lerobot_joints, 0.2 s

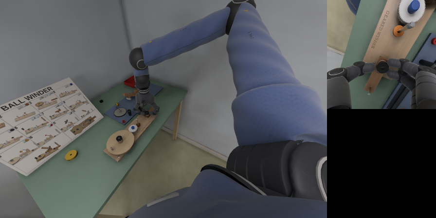R joints 114 38 -116 125 -71 9 120, 621 -170 41, -1 0 -100, 59 81 0, 27, tips 0 -26 159, 15 23 160, -15 24 160. Torso joints 588. Base. Camera 129 -43 577, 63 -32 -70, -45 -89 0
{"j1.pos": 113.9, "j2.pos": 38.4, "j3.pos": -116.3, "j4.pos": 124.6, "j5.pos": -70.6, "j6.pos": 9.3, "j7.pos": 119.8, "grip.pos": 18, "thumb_x.pos": 0.0, "thumb_y.pos": -26.0, "thumb_z.pos": 158.6, "index_x.pos": 15.2, "index_y.pos": 23.1, "index_z.pos": 160.0, "middle_x.pos": -15.2, "middle_y.pos": 23.7, "middle_z.pos": 159.9, "t1.pos": 588.2, "forward.pos": 0.0, "left.pos": 0.0, "turn_left.pos": 0.0}

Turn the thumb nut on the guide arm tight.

{"j1.pos": 114.6, "j2.pos": 38.1, "j3.pos": -117.4, "j4.pos": 124.6, "j5.pos": -69.6, "j6.pos": 9.6, "j7.pos": 95.9, "grip.pos": 18, "thumb_x.pos": 0.0, "thumb_y.pos": -25.9, "thumb_z.pos": 158.7, "index_x.pos": 15.2, "index_y.pos": 23.2, "index_z.pos": 159.8, "middle_x.pos": -15.2, "middle_y.pos": 23.6, "middle_z.pos": 159.7, "t1.pos": 588.3, "forward.pos": 0.0, "left.pos": 0.0, "turn_left.pos": 0.0}
